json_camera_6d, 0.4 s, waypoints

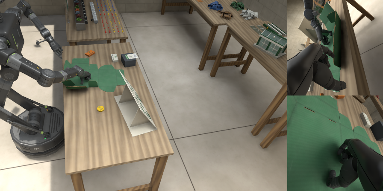R -508 -122 1965, -8 72 69, 27 -65 71, 29, tips 17 17 107, 16 78 107, 6 44 75, -10 40 66, -21 39 60. L -753 -357 2056, 32 64 70, -51 -51 69, 52, tips 15 -1 125, 15 -92 125, 6 -44 74, -10 -40 66, -21 -39 60. Base. Camera 1324, 9 -71 -70
{"right": {"position": [-0.508, -0.122, 1.965], "rotation": [-0.960, -0.241, 0.141, 0.268, -0.654, 0.708], "gripper": 0.029, "thumb": [0.017, 0.017, 0.107], "index": [0.016, 0.078, 0.107], "middle": [0.006, 0.044, 0.075], "ring": [-0.010, 0.040, 0.066], "little": [-0.021, 0.039, 0.060]}, "left": {"position": [-0.753, -0.357, 2.056], "rotation": [-0.796, 0.582, -0.167, -0.514, -0.505, 0.693], "gripper": 0.052, "thumb": [0.015, -0.001, 0.125], "index": [0.015, -0.092, 0.125], "middle": [0.006, -0.044, 0.074], "ring": [-0.010, -0.040, 0.066], "little": [-0.021, -0.039, 0.060]}, "base": [0.000, 0.000, 0.000]}

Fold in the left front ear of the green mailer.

{"right": {"position": [-0.511, -0.111, 1.973], "rotation": [-0.961, -0.242, 0.135, 0.264, -0.655, 0.708], "gripper": 0.030, "thumb": [0.016, 0.016, 0.107], "index": [0.016, 0.078, 0.107], "middle": [0.006, 0.044, 0.074], "ring": [-0.010, 0.040, 0.066], "little": [-0.021, 0.039, 0.060]}, "left": {"position": [-0.760, -0.354, 2.060], "rotation": [-0.795, 0.584, -0.165, -0.514, -0.504, 0.694], "gripper": 0.052, "thumb": [0.016, -0.001, 0.124], "index": [0.015, -0.093, 0.126], "middle": [0.006, -0.044, 0.074], "ring": [-0.010, -0.040, 0.066], "little": [-0.021, -0.039, 0.059]}, "base": [0.000, 0.000, 0.000]}
